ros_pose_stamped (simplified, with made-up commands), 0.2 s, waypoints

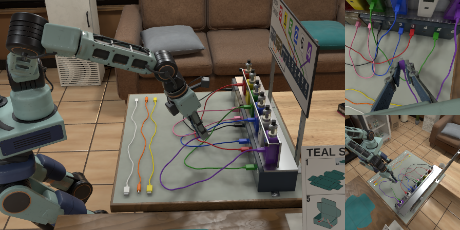R 452 -389 893, 43 -1 -90, -3 -100 -1, 16. Base. Camera -139 -1312 1623, 40 75 -52, 87 -49 -3
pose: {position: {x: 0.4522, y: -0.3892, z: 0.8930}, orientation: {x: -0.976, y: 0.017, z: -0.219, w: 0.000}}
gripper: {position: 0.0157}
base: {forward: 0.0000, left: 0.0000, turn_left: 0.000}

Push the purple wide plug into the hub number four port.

pose: {position: {x: 0.4703, y: -0.4357, z: 0.8868}, orientation: {x: -0.968, y: 0.123, z: -0.218, w: -0.028}}
gripper: {position: 0.0003}
